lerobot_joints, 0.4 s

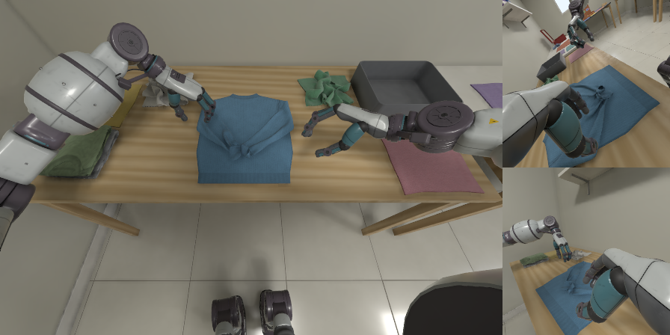R joints 1 97 -2 132 -34 8 148, 510 -221 960, -4 65 -76, 90 35 25, 46, tips 21 25 153, 30 91 155, 6 91 154. L joints 79 41 -49 95 93 -82 -53, 701 135 904, 0 0 -100, 10 100 0, 57, tips 22 -19 153, 30 -97 154, 5 -96 155. Torso joints 443. Base. Head -6 60. Camera 200 -7 1381, 50 -5 -86, -11 -99 0
{"right_j1.pos": 0.8, "right_j2.pos": 96.7, "right_j3.pos": -1.9, "right_j4.pos": 132.2, "right_j5.pos": -34.2, "right_j6.pos": 7.7, "right_j7.pos": 148.5, "right_grip.pos": 39, "right_thumb_x.pos": 21.3, "right_thumb_y.pos": 24.6, "right_thumb_z.pos": 153.5, "right_index_x.pos": 29.5, "right_index_y.pos": 90.7, "right_index_z.pos": 155.0, "right_middle_x.pos": 5.8, "right_middle_y.pos": 91.1, "right_middle_z.pos": 154.4, "left_j1.pos": 79.1, "left_j2.pos": 40.9, "left_j3.pos": -49.5, "left_j4.pos": 95.0, "left_j5.pos": 92.8, "left_j6.pos": -82.4, "left_j7.pos": -53.2, "left_grip.pos": 48, "left_thumb_x.pos": 21.6, "left_thumb_y.pos": -19.1, "left_thumb_z.pos": 153.0, "left_index_x.pos": 30.2, "left_index_y.pos": -96.6, "left_index_z.pos": 154.1, "left_middle_x.pos": 5.4, "left_middle_y.pos": -95.9, "left_middle_z.pos": 154.7, "t1.pos": 443.0, "forward.pos": 0.0, "left.pos": 0.0, "turn_left.pos": 0.0, "pan.pos": -6.1, "tilt.pos": 59.8}

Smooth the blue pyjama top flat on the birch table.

{"right_j1.pos": 10.1, "right_j2.pos": 85.8, "right_j3.pos": -12.4, "right_j4.pos": 132.5, "right_j5.pos": -25.4, "right_j6.pos": 4.5, "right_j7.pos": 149.1, "right_grip.pos": 39, "right_thumb_x.pos": 21.1, "right_thumb_y.pos": 24.1, "right_thumb_z.pos": 153.7, "right_index_x.pos": 29.5, "right_index_y.pos": 90.7, "right_index_z.pos": 154.9, "right_middle_x.pos": 5.6, "right_middle_y.pos": 91.5, "right_middle_z.pos": 155.0, "left_j1.pos": 79.2, "left_j2.pos": 40.9, "left_j3.pos": -49.5, "left_j4.pos": 95.0, "left_j5.pos": 92.8, "left_j6.pos": -82.4, "left_j7.pos": -53.1, "left_grip.pos": 48, "left_thumb_x.pos": 21.6, "left_thumb_y.pos": -19.2, "left_thumb_z.pos": 153.0, "left_index_x.pos": 30.2, "left_index_y.pos": -96.6, "left_index_z.pos": 154.1, "left_middle_x.pos": 5.5, "left_middle_y.pos": -95.9, "left_middle_z.pos": 154.7, "t1.pos": 443.2, "forward.pos": 0.1, "left.pos": 0.0, "turn_left.pos": 0.0, "pan.pos": -6.1, "tilt.pos": 59.8}
